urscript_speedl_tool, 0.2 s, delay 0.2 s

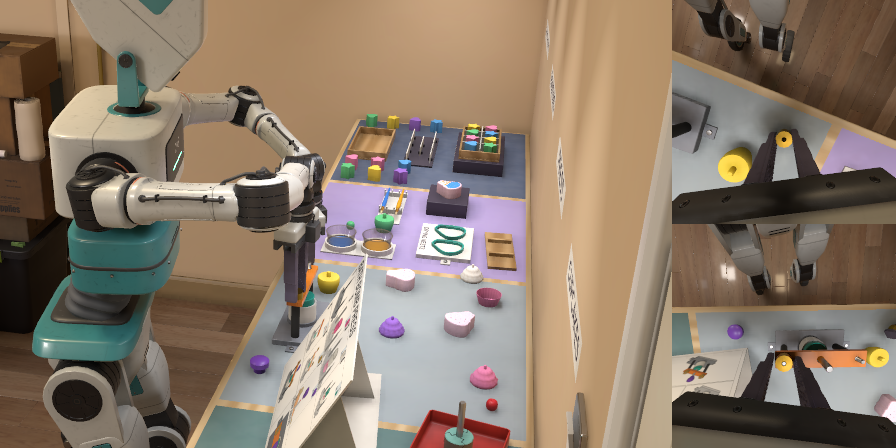R -49 929 1700, 0 100 0, 34 0 94, 37. L -36 1035 1998, 0 100 0, -34 0 94, 27. Base. Camera 1049, 1 42 91, 100 -4 0

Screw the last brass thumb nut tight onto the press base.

speedl(in_tool([0.000, 0.000, 0.000, -0.01, 0.00, -0.22]), a=5) # right
rq_move(255) # right
speedl(in_tool([0.000, 0.000, 0.000, 0.00, 0.00, 0.00]), a=5) # left
rq_move(255) # left
set_base([0.000, 0.000, 0.00])
